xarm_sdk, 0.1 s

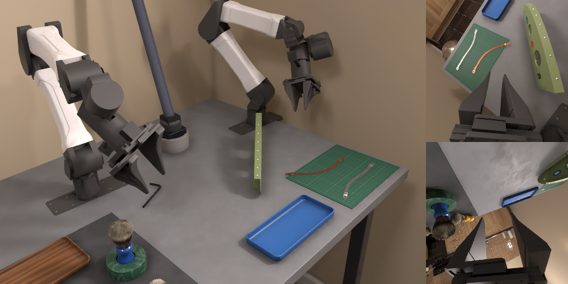R 294 -242 126, 59 39 -70, -29 92 27, 54. L 273 252 137, 51 -40 -76, -84 -44 -33, 26. Camera 911 -574 578, -69 55 -47, 64 77 -3
right.set_servo_cartesian([293.8, -241.7, 126.4, 159.3, 41.2, -176.7])
right.set_gripper_position(612)
left.set_servo_cartesian([272.9, 251.9, 136.7, -156.3, -34.1, -76.3])
left.set_gripper_position(296)

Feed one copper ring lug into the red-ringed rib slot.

right.set_servo_cartesian([282.6, -201.8, 127.0, 170.2, 41.3, -161.1])
left.set_servo_cartesian([288.8, 233.7, 129.7, -157.2, -32.5, -83.7])
